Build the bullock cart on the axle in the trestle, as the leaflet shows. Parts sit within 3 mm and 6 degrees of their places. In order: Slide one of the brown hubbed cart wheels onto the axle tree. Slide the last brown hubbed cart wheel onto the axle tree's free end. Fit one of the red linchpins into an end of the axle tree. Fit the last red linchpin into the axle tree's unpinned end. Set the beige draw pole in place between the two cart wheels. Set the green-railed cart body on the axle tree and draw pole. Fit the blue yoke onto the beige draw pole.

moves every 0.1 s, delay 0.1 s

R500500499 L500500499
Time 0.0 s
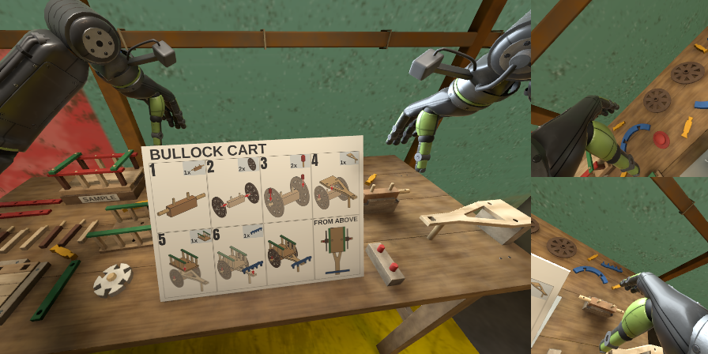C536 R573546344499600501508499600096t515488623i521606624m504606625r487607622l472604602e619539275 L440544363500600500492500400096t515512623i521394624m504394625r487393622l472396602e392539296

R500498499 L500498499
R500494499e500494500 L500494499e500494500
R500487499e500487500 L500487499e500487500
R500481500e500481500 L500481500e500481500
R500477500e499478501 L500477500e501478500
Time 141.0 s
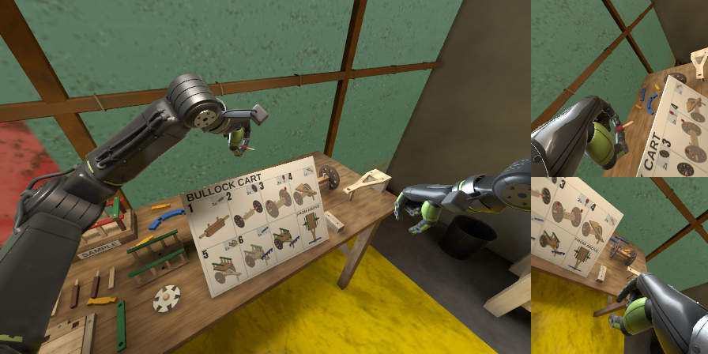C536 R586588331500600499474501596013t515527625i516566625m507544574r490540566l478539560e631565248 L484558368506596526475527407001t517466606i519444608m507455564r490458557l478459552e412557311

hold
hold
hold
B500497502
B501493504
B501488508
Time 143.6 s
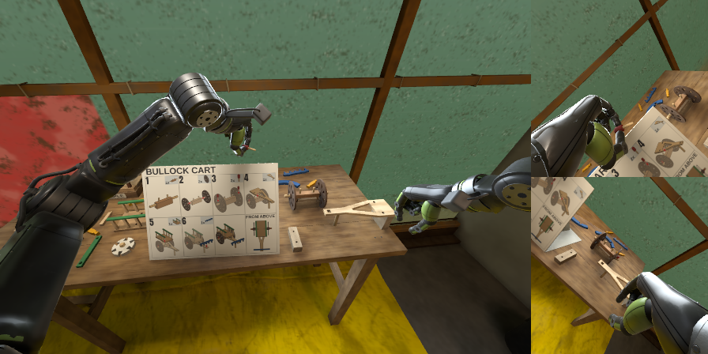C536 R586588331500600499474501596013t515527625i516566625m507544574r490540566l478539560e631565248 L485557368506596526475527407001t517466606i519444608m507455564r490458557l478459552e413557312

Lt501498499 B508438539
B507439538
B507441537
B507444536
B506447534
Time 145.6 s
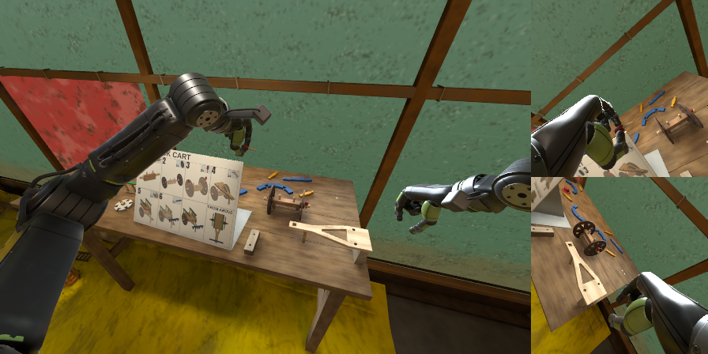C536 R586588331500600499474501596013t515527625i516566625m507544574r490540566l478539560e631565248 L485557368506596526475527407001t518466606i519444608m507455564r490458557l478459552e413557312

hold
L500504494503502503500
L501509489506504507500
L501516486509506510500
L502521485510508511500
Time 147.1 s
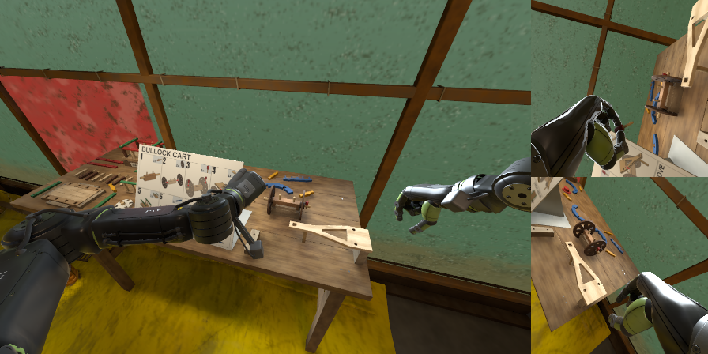C536 R586588331500600499474501596013t515527625i516566625m507544574r490540566l478539560e631565248 L486587355477567570428537441001t518466606i519444608m507455564r490458557l478459552e404570305

L500528493511508512500
L500528494511508513500
L500529495511508513500
L500529495511508512500
L499529496511509512500
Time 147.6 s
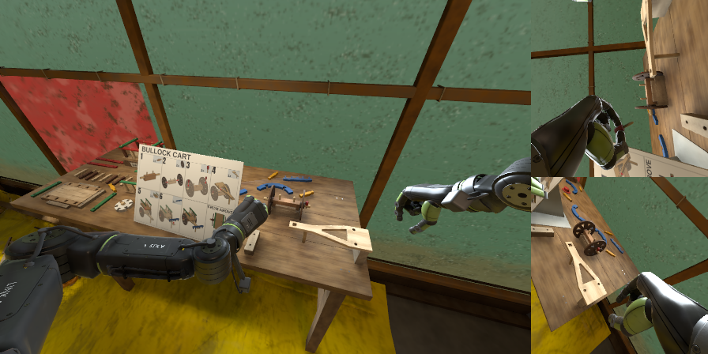C536 R586588331500600499474501596013t515527625i516566625m507544574r490540566l478539560e631565248 L486602353475546586412527460001t518466606i519444608m507455564r490458557l478459552e401578301

L499528497511509513500e496508493
L499528497511508512500e498507495
L499528497511508512500
L499527498510507511500
L499524499509506510500
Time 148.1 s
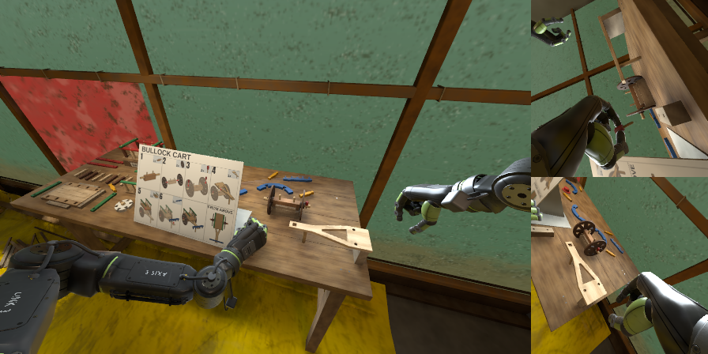C536 R586588331500600499474501596013t515527625i516566625m507544574r490540566l478539560e631565248 L486616352482522596403511479001t518466606i519444608m507455564r490458557l478459552e399583297

L499522499506505507500
L499519499504504505500
L500511499
hold
L500500499500500500500
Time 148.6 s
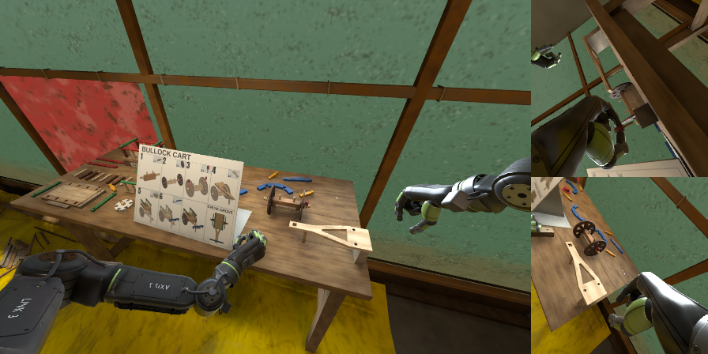C536 R586588331500600499474501596013t515527625i516566625m507544574r490540566l478539560e631565248 L486625352487512598401503486001t518466606i519444608m507455564r490458557l478459552e400588295

hold
hold
L499500500
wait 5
L499500500
hold
hold
hold
L499503498
L499505497
L498506496
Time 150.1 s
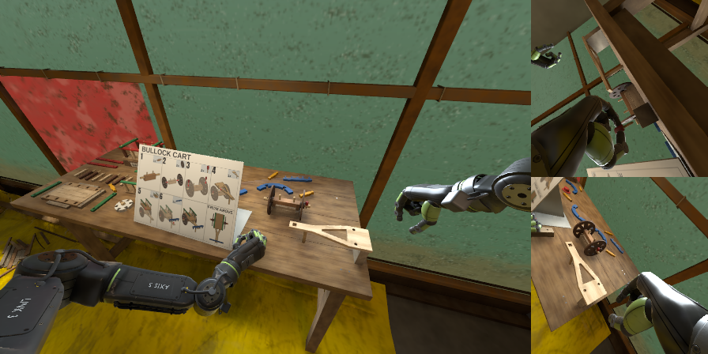C536 R586588331500600499474501596013t515527625i516566625m507544574r490540566l478539560e631565248 L486625352487512598401503486001t518466606i519444608m507455564r490458557l478459552e400588295

L499506496
L499504498499500500500
hold
hold
hold
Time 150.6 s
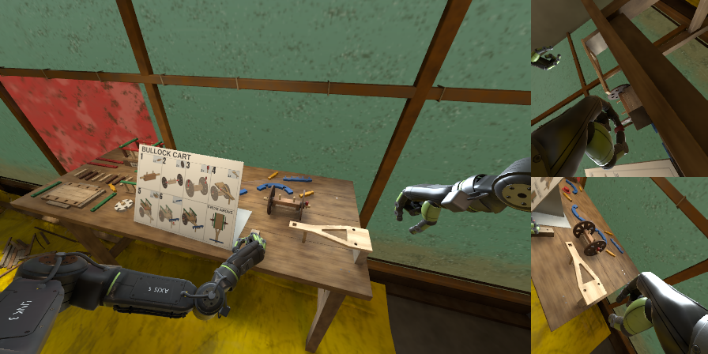C536 R586588331500600499474501596013t515527625i516566625m507544574r490540566l478539560e631565248 L486627350487513598401503487001t518466606i519444608m507455564r490458557l478459552e399589294

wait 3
L500502499e502498503
L500504499501500500500
L500506500
L500507499
L500506499
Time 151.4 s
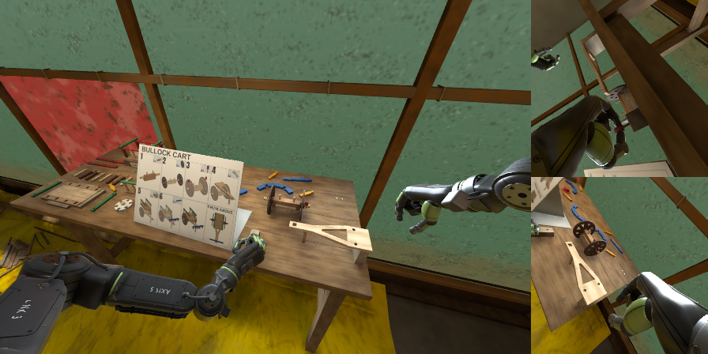C536 R586588331500600499474501596013t515527625i516566625m507544574r490540566l478539560e631565248 L486629351487512598401503486001t518466606i519444608m507455564r490458557l478459552e400589295

L500506499
L500506500
L500506500
L500505499
hold
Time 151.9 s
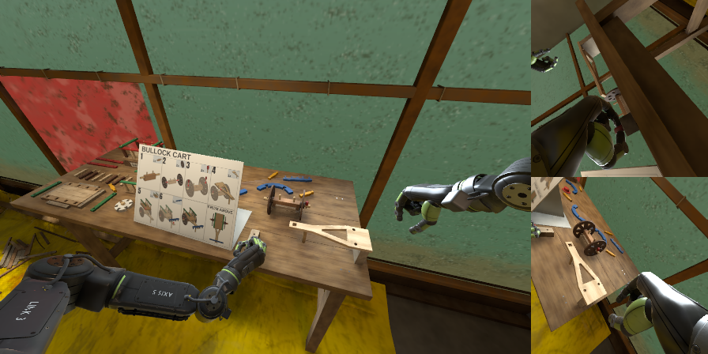C536 R586588331500600500474501596013t515527625i516566625m507544574r490540566l478539560e631565248 L486632351487512598401503487001t518466606i519444608m507455564r490458557l478459552e401591295

hold
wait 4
Lt500499499i500502499
Lt499500500i500501500
Lt500502500i500498500
Lt500505502i500496500
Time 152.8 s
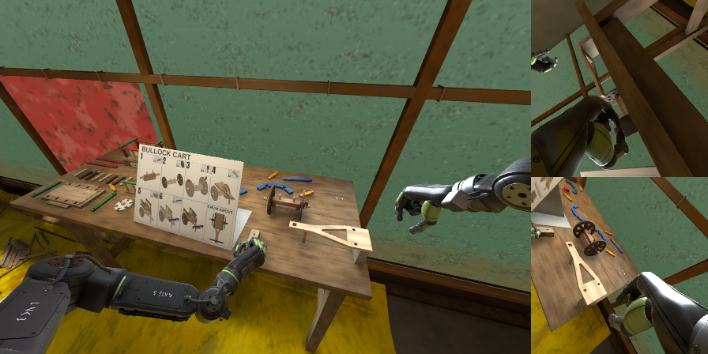C536 R586588331500600499474501596013t515527625i516566625m507544574r490540566l478539560e631565248 L486632350487512598401503487002t518466606i519443608m507455564r490458557l478459552e401591294

Lt500507499i499491499m500501502r500500502l500500502
Lt500506501m500501505r500500503l500500503
Lt500501499m500500506r500500504l500501503
Li500499500m500500506r500500504l500500503
Lm500500505r500500502l501502503
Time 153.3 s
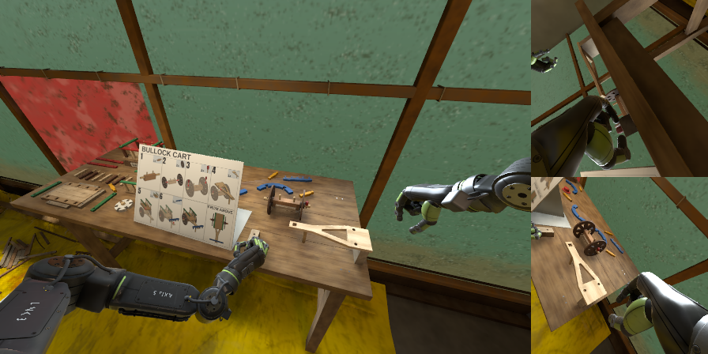C536 R586588331500600499474501596013t515527625i516566625m507544574r490540566l478539560e631565248 L486632350487512598401503487013t517473607i518434607m507456569r490458560l478459555e401591294

Lr500500502l501501503
Lr500500502l501501503
hold
Lr500501501
L500499497r500501501
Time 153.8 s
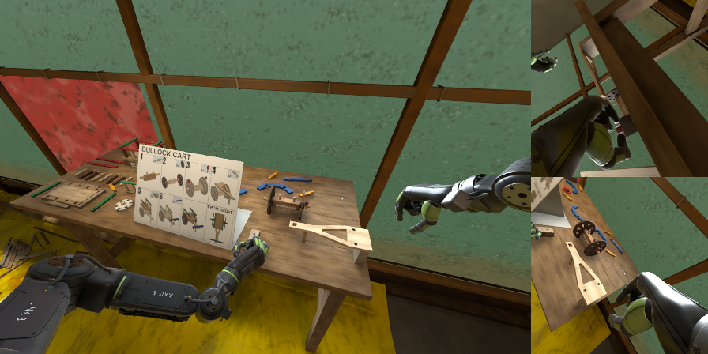C536 R586588331500600499474501596013t515527625i516566625m507544574r490540566l478539560e631565248 L486632350487512598401503487011t517472606i518434607m507456574r490458564l479461559e401591294

L500497491
L502494487499500500500r500501501
L504491486496500499500
L505489488494500499500
L507488491492499499500
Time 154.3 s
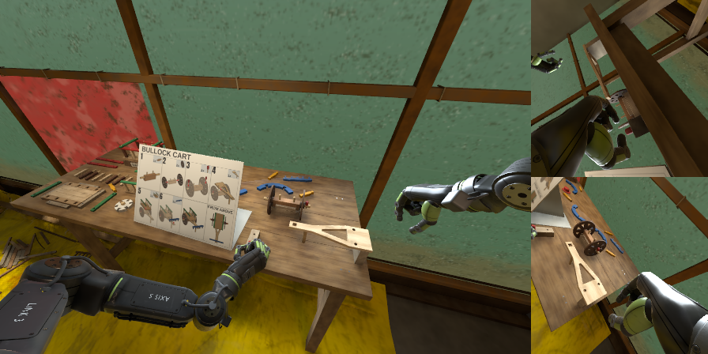C536 R586588331500600499474501596013t515527625i516566625m507544574r490540566l478539560e631565248 L487629345487516598401503486011t517472606i518434607m507456574r490460566l479461560e400591294

L508488493490499498500
L508488493490500498500e503489509
L507489494491500499500
L506490494491500499500
L504493495494500499500
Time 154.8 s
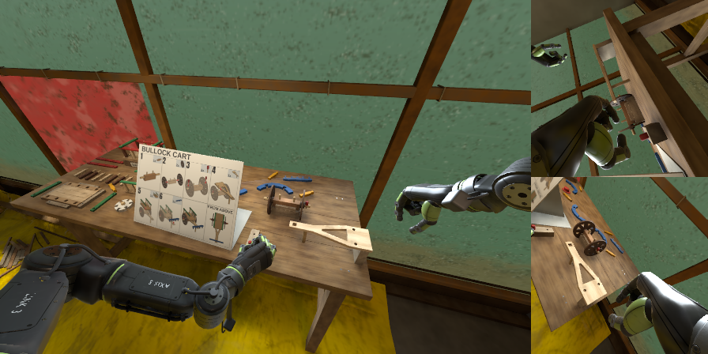C536 R586588331500600499474501596013t515527625i516566625m507544574r490540566l478539560e631565248 L491624341487533594401503485011t517472606i518434607m507456574r490460566l479461560e401586297

hold
L500500499499500500500
hold
L500500500
hold
Lt500501501i499499502
Lt501506509i498491511
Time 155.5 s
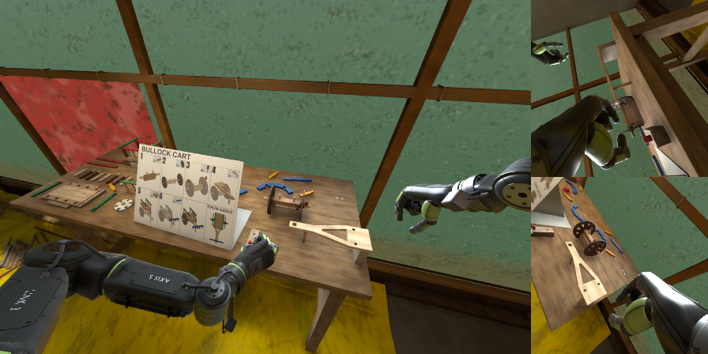C536 R586588331500600500474501596013t515527625i516566625m507544574r490540566l478539560e631565248 L492622340487537592401503485011t517472606i518434607m507456574r490460566l479461560e402585299

Lt501519517i497476517
Lt501532516i498468513
Lt500532508i500475505
Lt498520500
Lt497510498i501493499
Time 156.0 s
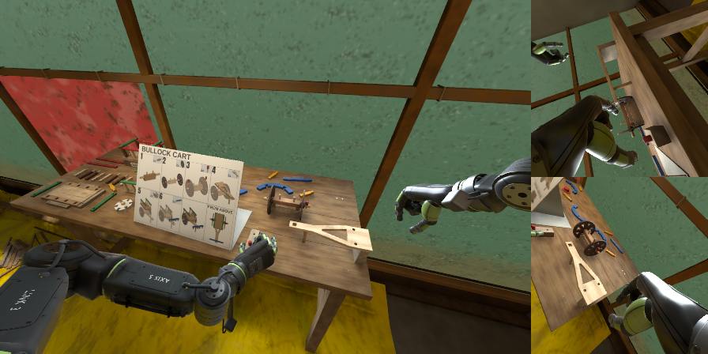C536 R586588331500600499474501596013t515527625i516566625m507544574r490540566l478539560e631565248 L492622341487537592401503485059t519503625i515401625m507456574r490460566l479461560e402585299

Li500496499
hold
hold
L499498500496500499500t500489501i500511501
L499495500491500498500t500484502
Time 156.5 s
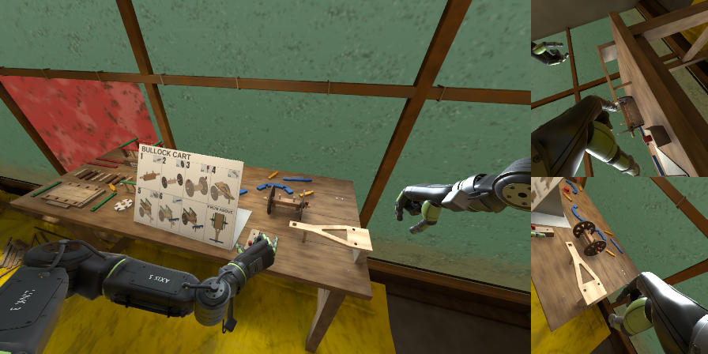C536 R586588331500600499474501596013t515527625i516566625m507544574r490540566l478539560e631565248 L492622340487538592401503485071t516512623i515395624m507456574r490460566l479461560e402585299

L499492501486499498500t500485501i500513501
L499491502483499498500t500488500i500513500
L498491503482500497500t500489499i500513500
L497491504481500497500t499488500i500512500
L495494505481499498500t500488500i500512500e495473504
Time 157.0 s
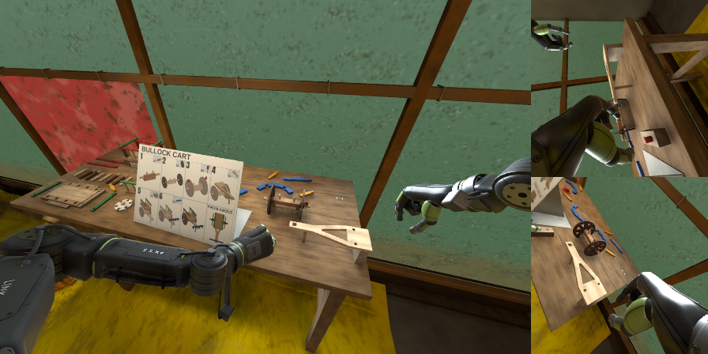C536 R586588331500600499474501596013t515527625i516566625m507544574r490540566l478539560e631565248 L492619341488562577402503483037t516490624i515418625m507456574r490460566l479461560e399576301

L494497506481499498500t500490500i500512500e495473503
L494500507482499497500t500491500i500505500e495478501
L494502507482499497500t500498500i500505500e497480501
L495504506481500497500t500498500
L495505505481500497500i500502500
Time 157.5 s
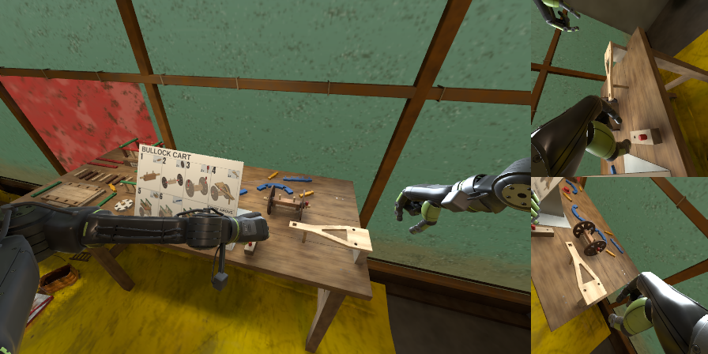C536 R586589331500600500474501596013t515527625i516566625m507544574r490540566l478539560e631565248 L489619344491585551402502480019t515477624i515430625m507456574r490460566l479461560e397563302

L495505505481499497500t500493499i500506499m500500498r500500498l500500498
L496505505481499498500t500498500i500502500m499500500r500501500l500500499
L497506505481500498500t500495499i500506499m500500499r500500499l500500499
L496507504482499497500t500501500i500497500m500500502r500500501l500500501
L496507504482499497500
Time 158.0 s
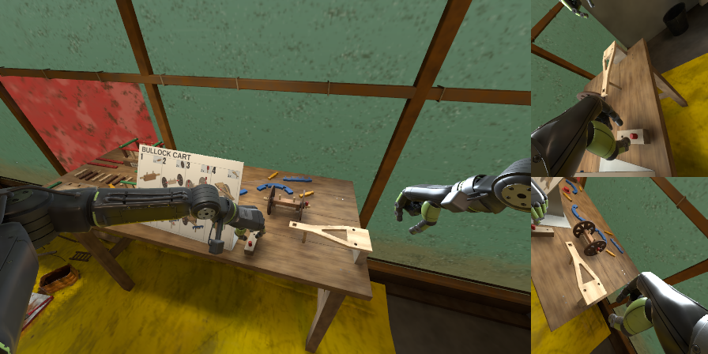C536 R586589331500600499474501596013t515527625i516566625m507544574r490540566l478539560e631565248 L487622347495598519402499479012t515473624i515436625m506456573r490460565l479461559e399556304

L497507503483500497500r500500501
L499506502486500498500
L499505501490499499500
L500503500495500499500
hold
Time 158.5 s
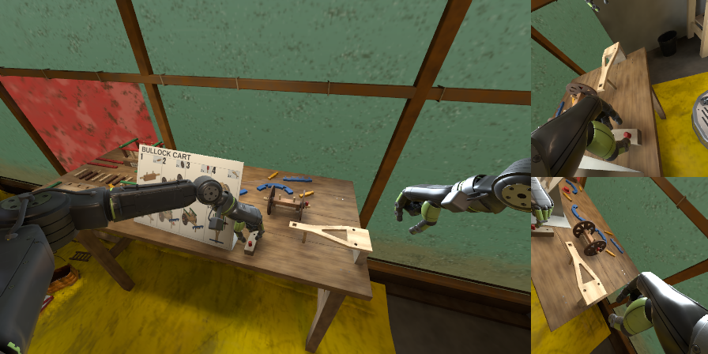C536 R586589331500600499474501596013t515527625i516566625m507544574r490540566l478539560e631565248 L486625347499600494402498478015t515474624i516432625m506456575r490460566l478461560e402560306

hold
hold
L499500499
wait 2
L498507501501499499500
L498513502501499498500
L498514502
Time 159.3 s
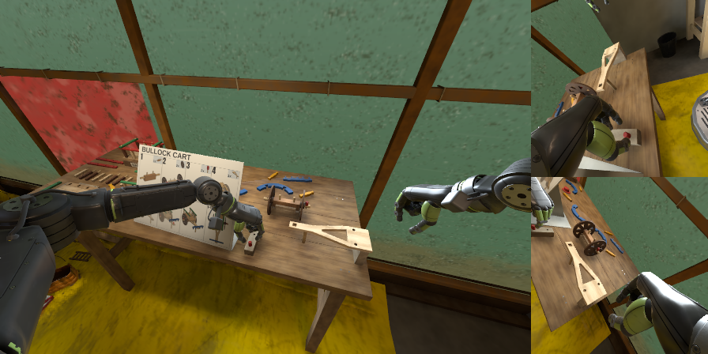C536 R586589331500600499474501596013t515527625i516566625m507544574r490540566l478539560e631565248 L486627348500600494402499478015t515474624i516432625m506456575r490460566l478461560e402562306

L500511500
L500506499
hold
hold
hold
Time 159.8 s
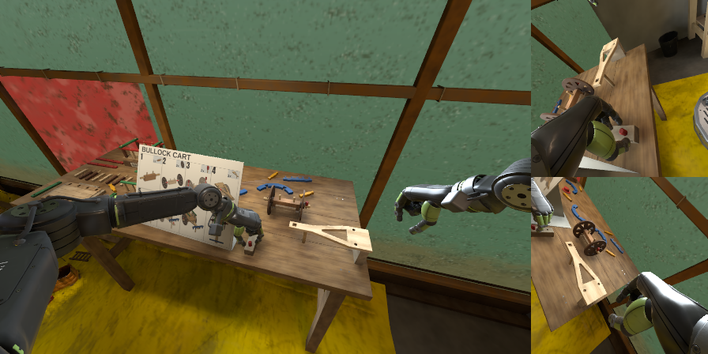C536 R586589331500600499474501596013t515527625i516566625m507544574r490540566l478539560e631565248 L486631348501600495403500478015t515474624i516432625m506456575r490460566l478461560e403565306

Lt500496500i500503500
hold
Lt500496500i500503500
Lt500497500i500503500
Lt500497500i500503500
Lt500497500i500503500
Lt500497500i500504500
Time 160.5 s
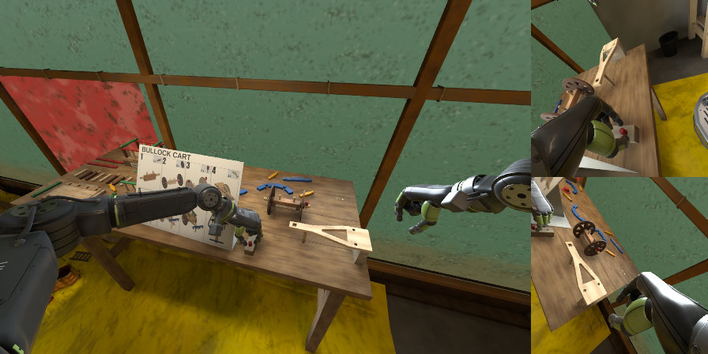C536 R586589331500600499474501596013t515527625i516566625m507544574r490540566l478539560e631565248 L486631348501600495403500478008t515469624i516436625m506456575r490460566l478461560e403565306

Lt500497500
Lt499497500i500504500
Lt499497500i500504500
Lt499497500i500504500
Lt500498499i500502499m500500499
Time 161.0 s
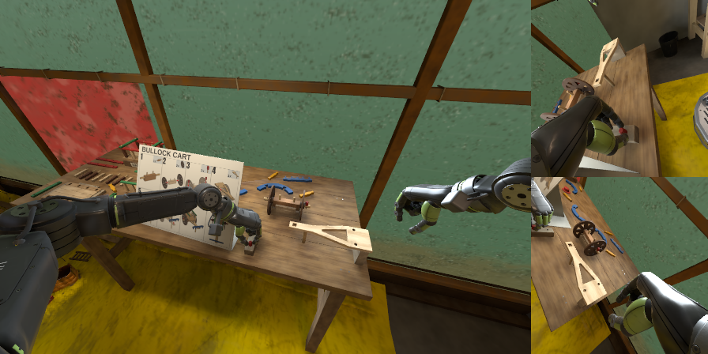C536 R586589331500600499474501596013t515527625i516566625m507544574r490540566l478539560e631565248 L486631348501600495403500478002t515465624i516441625m506456575r490460566l478461560e403565306

Lt501493498i501506498m500500497r500500498l501500498
Lt502489496i502510496r500500497
Lm500500497l501500497
Li502510497m500500497r500500497
Lt501490497m500500497r500500497l501500497
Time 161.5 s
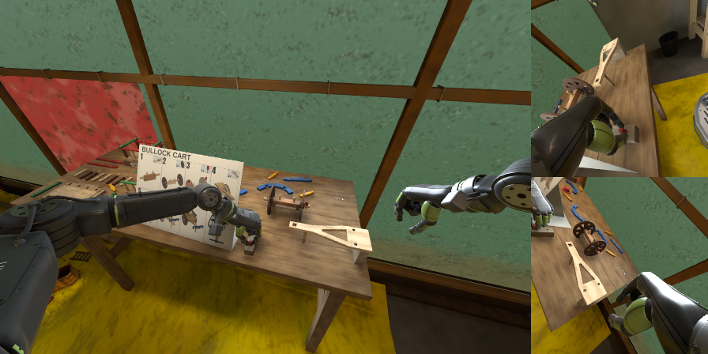C536 R586589331500600499474501596013t515527625i516566625m507544574r490540566l478539560e631565248 L486631348501600495403500478000t515464624i516442625m507456572r490460563l479461557e403565306

Lm500500497r500500497
Lm500500497r500500497l500500498
Li501510496m500500497r500499497l500500498
hold
Lm500500497r500499498l500499498
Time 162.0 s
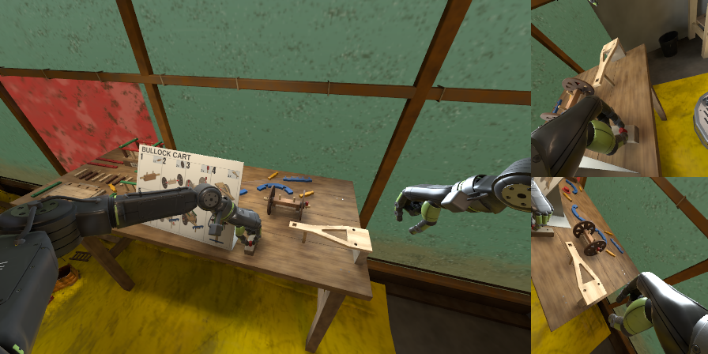C536 R586589331500600499474501596013t515527625i516566625m507544574r490540566l478539560e631565248 L486631348501600495403500478000t515464624i517442625m507456567r490460559l479461554e403565306

hold
hold
L500494499t502490497m500499498r499499499l500499499
L500488499
L502485499501498499500
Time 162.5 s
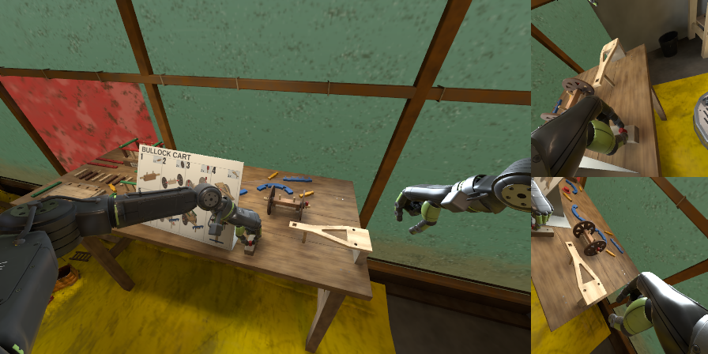C536 R586589331500600499474501596013t515527625i516566625m507544574r490540566l478539560e631565248 L486630348501600495403500478000t515464624i516442625m507456564r490459557l479459552e403564306

L506485499501497499500r500498499l500499499e501489502
L515488500500492500500e507485506
L526492502500487500500
L531492506500484500500
L532489510500482500500
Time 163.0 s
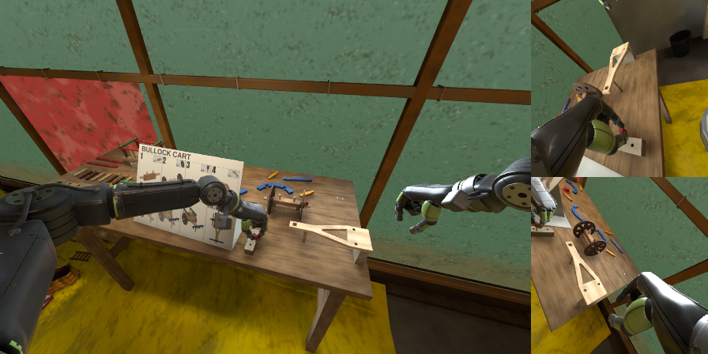C536 R586588331500600499474501596013t515527625i516566625m507544574r490540566l478539560e631565248 L492623349503600496406501466000t516464624i516442625m507455563r490457556l478458550e405558308

L529487513500482500500
L527485516500482500500
L524484520500481500500
L521484522501481500500
L518482524501482500500e527487507
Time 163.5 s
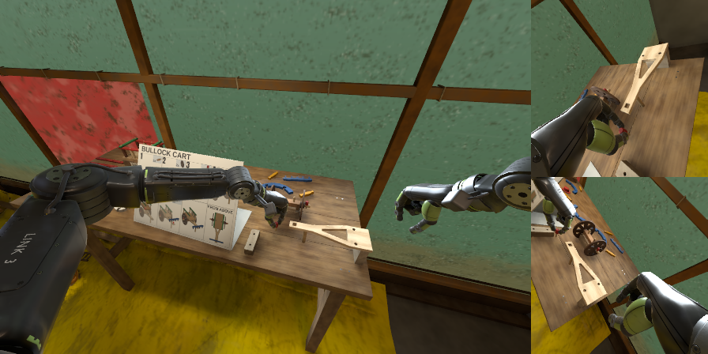C536 R586588331500600499474501596013t515527625i516566625m507544574r490540566l478539560e631565248 L508616357504600496422500437000t516464624i516442625m507455563r490457556l478458550e420551314

L516482525500482500500e528487506
L513482527500482500500
L511483528501482500500
L507482529501482500500
L503483530500482500500
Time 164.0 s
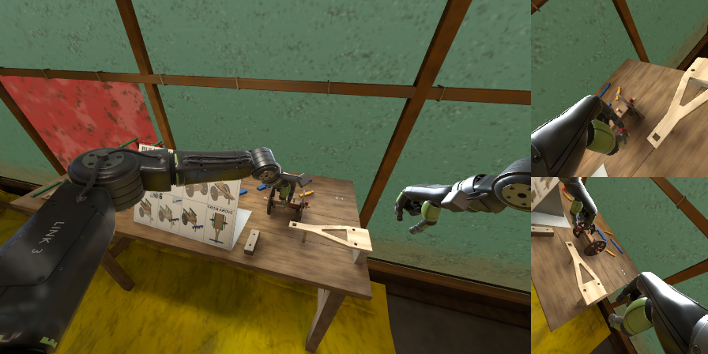C536 R586589331500600499474501596013t515527625i516566625m507544574r490540566l478539560e631565248 L516607372504600498448500415000t516464624i516442625m507455563r490457556l478458550e434546317

L499484530500482500500
L494486530501482500500
L487489529501482500500e518494499
L481492527501482500500
L476496521501483500500
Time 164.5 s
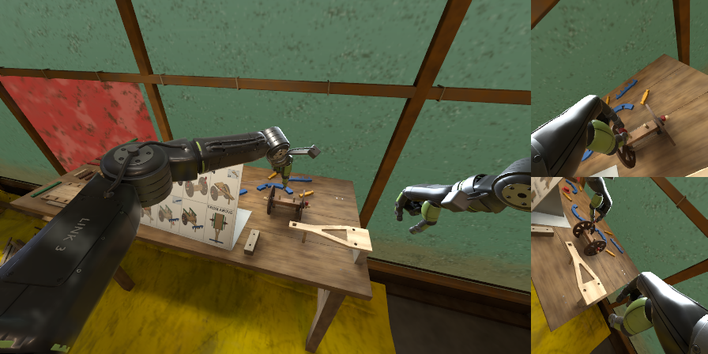C536 R586589331500600499474501596013t515527625i516566625m507544574r490540566l478539560e631565248 L515599389505600499479500402000t516464624i516442625m507455563r490457556l478458550e447543318

L473502514500485500500
L474505509500489500500
L480505504501494500500
L488503501501497500500
hold
